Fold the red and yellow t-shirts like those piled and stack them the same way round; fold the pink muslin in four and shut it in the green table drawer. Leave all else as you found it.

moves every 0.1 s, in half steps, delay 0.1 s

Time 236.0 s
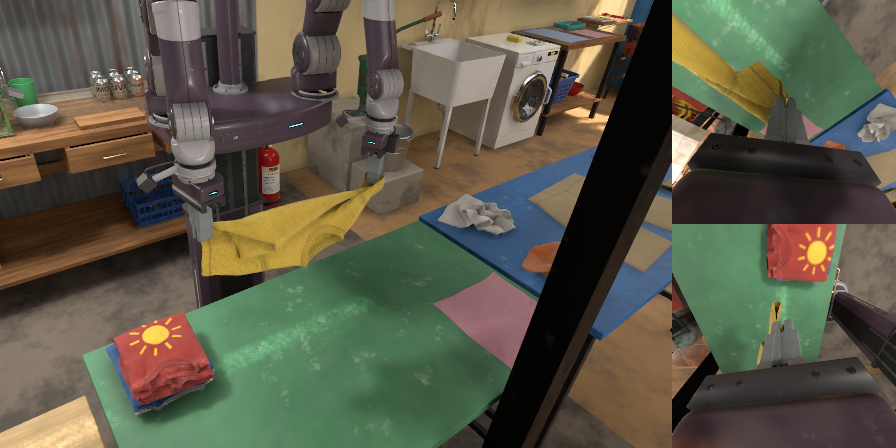C533 R447633440499600500427499568005e436512468 L533633506499600500538500592003e516512533

B511507500
L490494509
hold
hold
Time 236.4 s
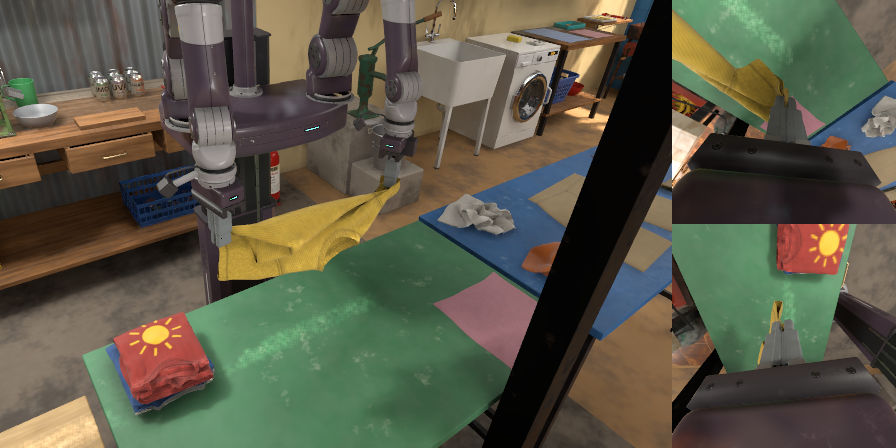C533 R453633438500600500427500568005e443512465 L539633504499600500538501592003e523512531

hold
hold
hold
hold
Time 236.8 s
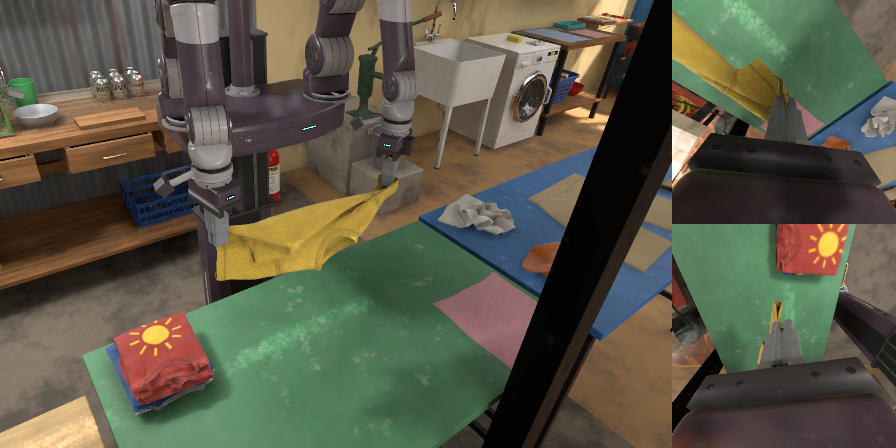C533 R453633438500600500427500568005e443512465 L539633504500600500538500592003e523512531

hold
hold
R499498502 L499498502
L500500500500500500500
